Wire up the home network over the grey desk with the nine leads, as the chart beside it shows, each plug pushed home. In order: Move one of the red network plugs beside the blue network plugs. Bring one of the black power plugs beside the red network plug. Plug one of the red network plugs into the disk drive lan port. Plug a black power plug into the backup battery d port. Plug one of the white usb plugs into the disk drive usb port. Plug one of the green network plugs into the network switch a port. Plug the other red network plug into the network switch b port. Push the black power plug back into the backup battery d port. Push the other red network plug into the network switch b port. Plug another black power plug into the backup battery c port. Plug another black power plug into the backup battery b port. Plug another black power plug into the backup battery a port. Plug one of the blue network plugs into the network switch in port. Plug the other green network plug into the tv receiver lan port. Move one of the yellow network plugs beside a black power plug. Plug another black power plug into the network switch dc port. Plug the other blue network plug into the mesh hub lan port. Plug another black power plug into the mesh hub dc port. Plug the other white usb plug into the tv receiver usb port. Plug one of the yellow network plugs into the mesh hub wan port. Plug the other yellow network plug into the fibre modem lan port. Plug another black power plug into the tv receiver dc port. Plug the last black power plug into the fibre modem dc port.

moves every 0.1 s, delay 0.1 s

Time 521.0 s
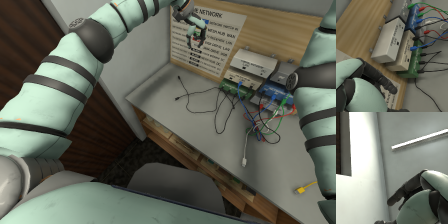C557 R533443335443464573475423442016t513520604i512560605m506536563e579543297 L526562375500600500402500482016t513481604i513441605m505464562e453533322 E512551

R500506500e497509503 L499506499e504516503
R499515502e497518506 L500515499e504531506
R500522503499500500500e499525507 L500524500499500500500e503538508
R500524502e502526507 L500525501e501537508
R500521500e504524507 L500522499e500534508
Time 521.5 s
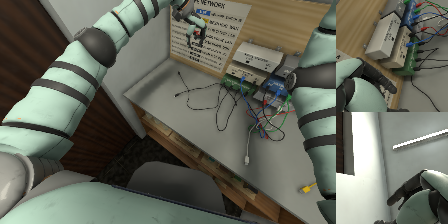C558 R533445333443464574475422443016t513520604i512560605m506536563e578544295 L526564372500600499402500482016t513481604i513441605m505464562e453538321 E512551

R499518497e504521507 L499518498e499530508
R498517494e506520506 L499516497e499528508
R499516495e507519506 L499516497e500528508
R499512495e507515506 L499512497e500526508
R498506494501500500500e507509505 L499505497e501519507
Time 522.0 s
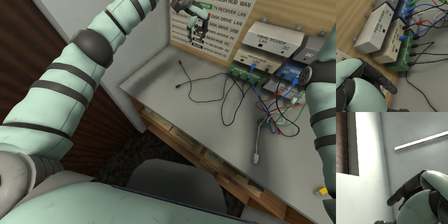C561 R531442326443464574475422443016t513520604i512560605m506536563e581542292 L524562365500600500402500482016t513481604i513441605m505464562e449542319 E512551

R499499494 L499498497501500500500e502508504
hold
hold
hold
R499500499
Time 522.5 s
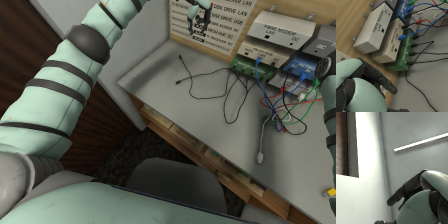C562 R530439323443463573475423442016t513520604i512560605m506536563e583539291 L523558362500600501402500482016t513481604i513441605m505464562e448542319 E512551

E493498
E471491
E439482
E409473
E392469
